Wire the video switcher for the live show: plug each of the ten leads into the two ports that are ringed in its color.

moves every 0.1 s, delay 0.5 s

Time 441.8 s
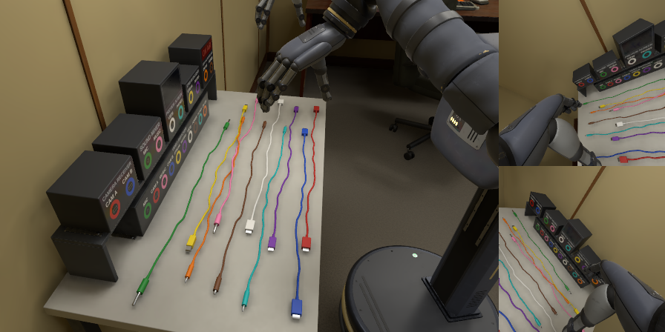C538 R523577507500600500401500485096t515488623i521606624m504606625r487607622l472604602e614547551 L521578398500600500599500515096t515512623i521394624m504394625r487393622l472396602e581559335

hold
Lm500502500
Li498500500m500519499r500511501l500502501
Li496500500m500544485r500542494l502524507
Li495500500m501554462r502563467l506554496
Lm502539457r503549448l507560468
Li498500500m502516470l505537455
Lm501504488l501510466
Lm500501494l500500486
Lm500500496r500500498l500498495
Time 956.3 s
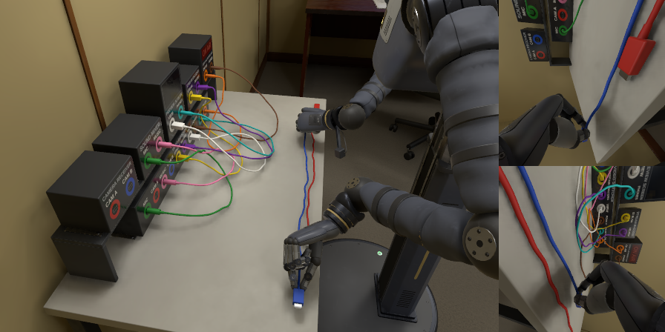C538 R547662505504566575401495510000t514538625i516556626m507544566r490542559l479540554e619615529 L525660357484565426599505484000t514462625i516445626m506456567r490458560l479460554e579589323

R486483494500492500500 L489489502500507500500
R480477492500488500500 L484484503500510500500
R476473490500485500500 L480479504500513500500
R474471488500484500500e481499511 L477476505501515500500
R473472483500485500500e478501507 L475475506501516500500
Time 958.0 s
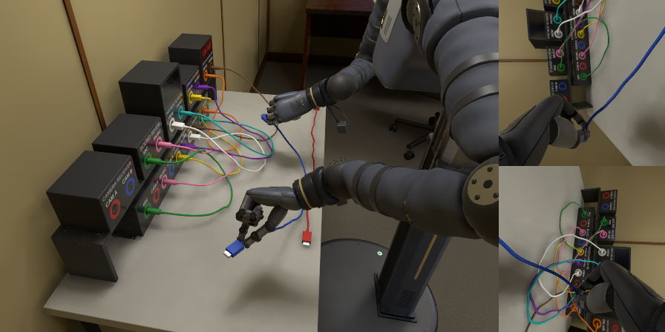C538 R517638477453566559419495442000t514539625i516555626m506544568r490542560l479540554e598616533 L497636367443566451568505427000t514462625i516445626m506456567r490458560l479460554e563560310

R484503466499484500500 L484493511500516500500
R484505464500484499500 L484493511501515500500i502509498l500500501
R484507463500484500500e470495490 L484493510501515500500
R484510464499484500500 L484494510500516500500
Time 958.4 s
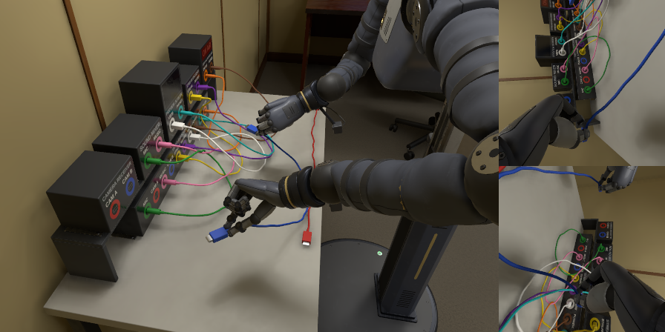C538 R508637461439566544438495422000t514539625i517554626m507544565r490542558l478541553e587616531 L490633372433566466549505413000t514462625i516445626m506456567r490458560l479460554e560552309

R483512467499484500500 L485494510500516500500
R479516477499487500500 L486495510501516501500
R475519489499491500500 L487497509501515500500
R475519501 L485498508499511499500t501492498
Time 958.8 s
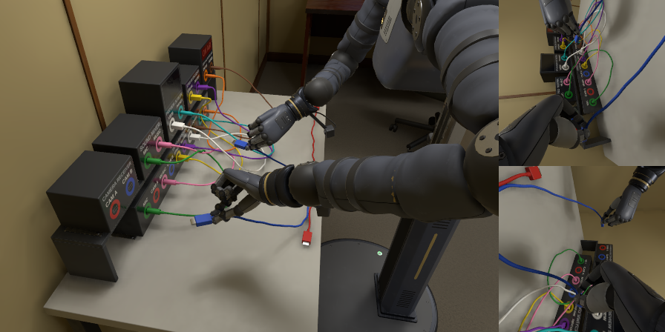C538 R500638445430566528459495409000t514539625i516555626m507545563r490543556l478542551e576615528 L483630377427566483528505404000t514462625i517446626m506456567r490458560l478460554e558549309

R476517510500498500500 L481497511500508500500e492519506
R476516515t502512496i502488496m500500499 L477496513500506501500e491524508
R471514518t501509497i501491497m500499500 L475500515500506500500
R467512519t501508498i501492498m500499502r500499502l501499502 L470500516500507500500
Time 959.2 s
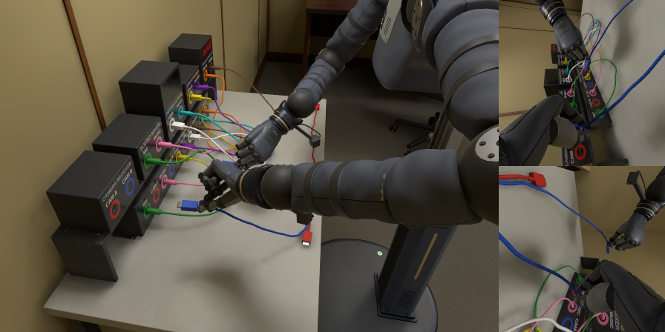C538 R492644433426566513478495403000t514539625i516555626m507545563r490543556l478542551e564612524 L477628382424566501504505400000t515463625i517446626m506456567r490458560l478460555e558551310

R465509520m500499503 L471501515500507499500
R469507518m500500503r500499503l501499502 L476502512500506500500
R478504513m500500502l500500502 L484501509500504500500
R488502507 L491500506500502500500
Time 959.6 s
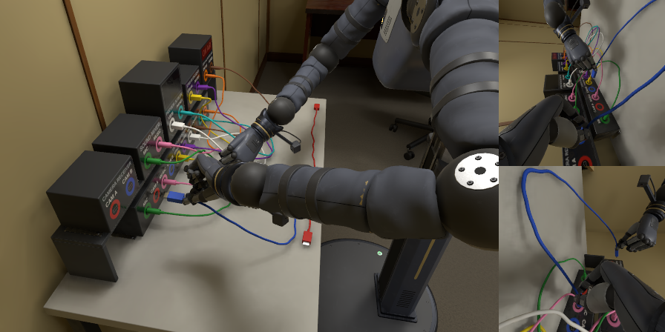C538 R481652437425566511481495402000t514539625i516555626m507545563r490543556l478542551e559609524 L468627387425566509492505400000t515462625i517446626m506456567r490458560l478460555e556560312

R495500503
hold
hold
hold
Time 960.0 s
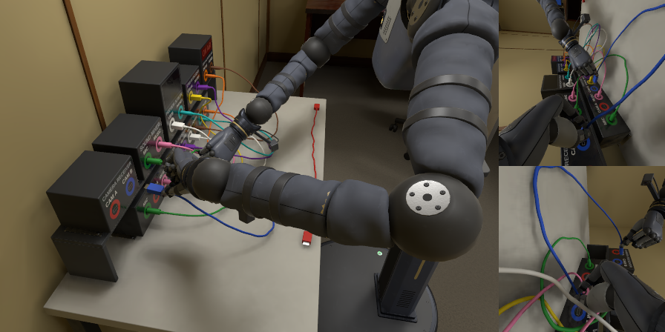C538 R467656445425566511481495402000t514539625i516555627m507544566r490542559l479540553e553604525 L457628393427566516483505402000t515462625i517446626m506456567r490458560l478460555e549573319

R497500501500500499500 L497500501500500499500
R495501501500499498500 L494500502500499497500
R493502501500498498500 L492501502499497495500
R492503502500498498500 L491501502499497495500
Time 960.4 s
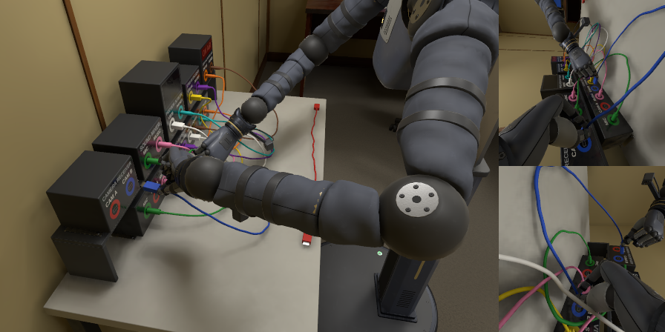C538 R465656446425566511481495402000t514539625i516555627m507544567r490542560l478541554e551603525 L455627394427566517482505402000t515462625i517446626m506456567r490458560l478460555e547575320

R491502502500499498500 L492500502499497496500
R493501502 L493500502499498496500
R495500501 L494500502
R497501501500500499500 L497500501
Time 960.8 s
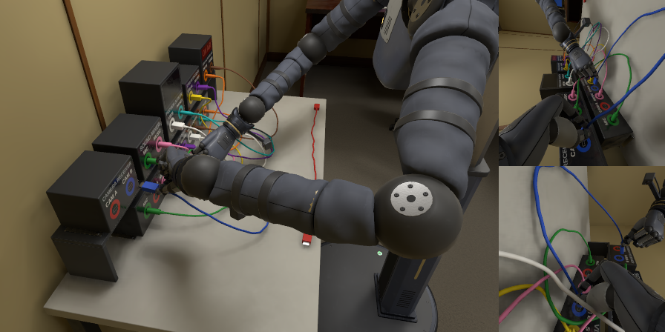C538 R463656446426567510482495402000t514539625i516555627m507544567r490542560l478541554e549602526 L454628394429568516483505402000t515462625i517446626m506456567r490458560l478460555e546575321

hold
hold
hold
R498500501 L498500500
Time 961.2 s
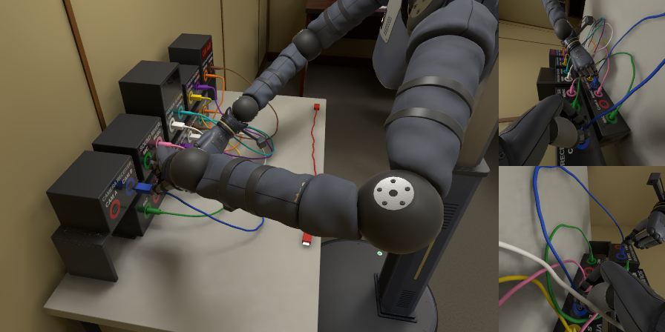C538 R460657447427568509483495402000t514539625i516555627m507544567r490542560l478541554e545598525 L450628395433573513487505401000t515462625i517446626m506456567r490458560l478460555e542575323

R497500501 L496500500
R496500501 L496500500
R497500501 L497500501
R497500501t501509497i501491497m500500501
R496500501t501510497i501490497 L498500502
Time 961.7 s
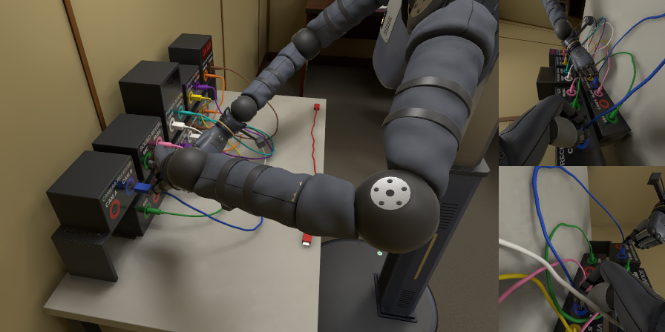C538 R460657447428569509483496402000t514539625i516555627m507544567r490542560l478541554e544598525 L450628395433573513487505401000t515462625i517446626m506456567r490458560l478460555e541576324

R496500502t502511497i502489497m500500499r500500499l500500499 L497500501
R496500503t502512496i502488496m500500498r500500498l500500498 L496500499i500508497
R495500502t501514496i502487496m500500497r500501497l500501498 L496500499t501490497i501510497l501500499
Rt501515495i502486495m500500497l500501498 L496500501t501489497m500500499r500500499
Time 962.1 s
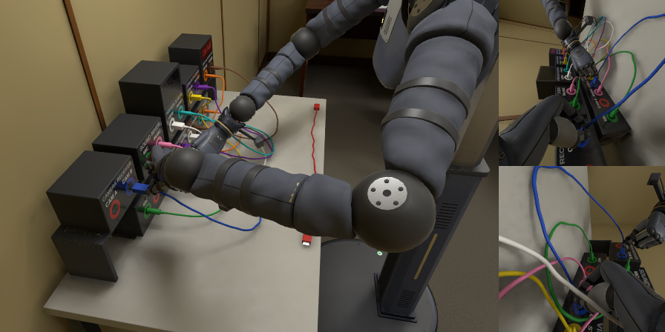C538 R459657447428569509483496401000t514539625i516555627m507544567r490542560l478541554e543597525 L448628395433573513487505401000t515462625i517446626m506456567r490458560l478460555e540576324

R495500502m500501498 L496500501t500488496i502512496m500500498r500500498l500499498
R494501503r499500499 L495500500t500487496i502513496m500500497r500499498
Rm500501499 Lt500486495i502514495r500499498l500499498
R495501503500500500500 Lm500499498r500499498
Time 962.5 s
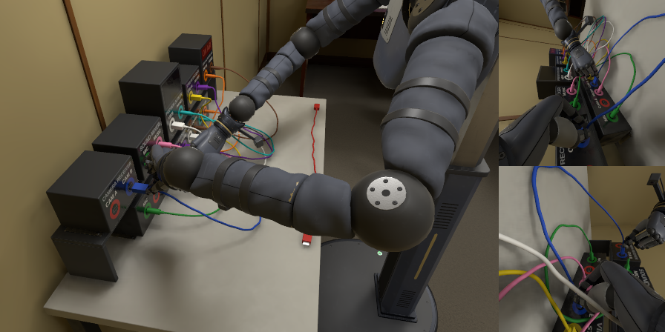C538 R458657447428569509484495401000t515539625i516555626m507544566r490542559l478541553e543597524 L448628395433573513487505401000t515462625i517446626m506456567r490458560l478460555e540576325

hold
Lm500499499l500500499
hold
R494500503 L495500500
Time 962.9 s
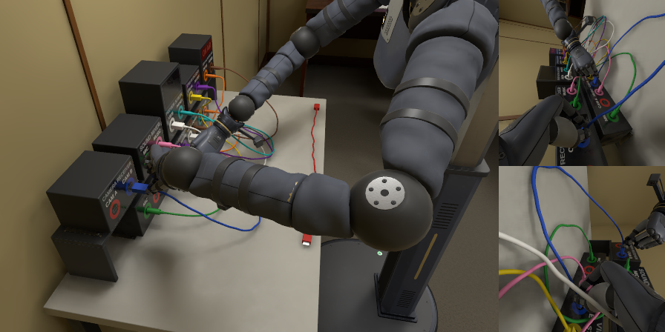C538 R458657447428569509484495401000t515539625i516554626m507545563r490543557l478542552e543596524 L448628395433573513487505401000t516462625i517446626m506456565r490458558l478459553e540577325

R493500503 L494500500
R492501503 L493500501
hold
R491501504 L492501500
R491501505 L491501499
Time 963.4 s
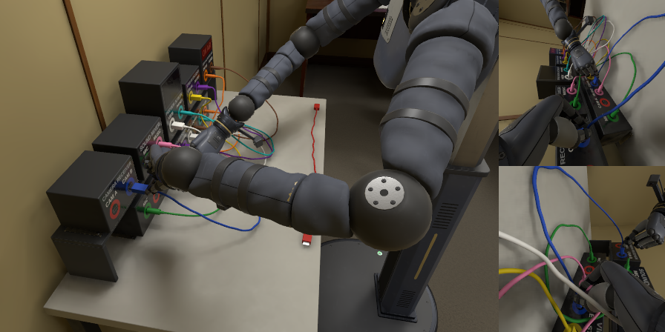C538 R458657447428569508484495401000t515539625i516555626m507545563r489542556l478542552e543596524 L448628395433573513486505401000t517463625i518448626m506455563r490457556l478458551e540577325

R491501504
L493500501
L493500501
hold
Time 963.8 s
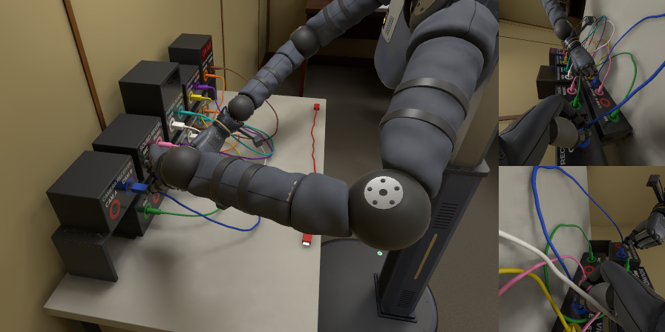C538 R458657447428569508484495401000t515539625i516554626m507545563r489542556l478542552e542596524 L447628395433573513486505401000t517463625i518448626m506455563r490457556l478458551e539577326

hold
R492502504497501501500 L491501499
R492502504495501502500 L490501499
R492503505494500501500 L489500500
